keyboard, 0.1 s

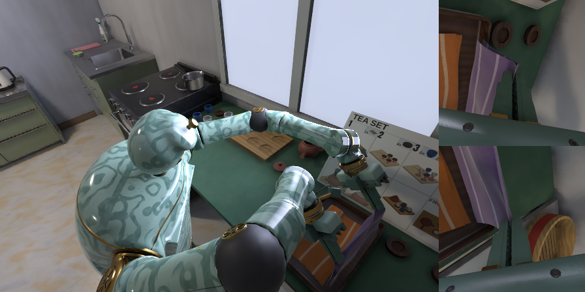R 223 590 246, 44 73 -52, 46 -68 -57, 3. L 388 588 381, 43 73 -53, 47 -68 -56, 3. Base. Camera 1519, -8 64 77, 99 12 0

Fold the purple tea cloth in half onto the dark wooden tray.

R> f4 s1 z2 L> d1 f3 z2
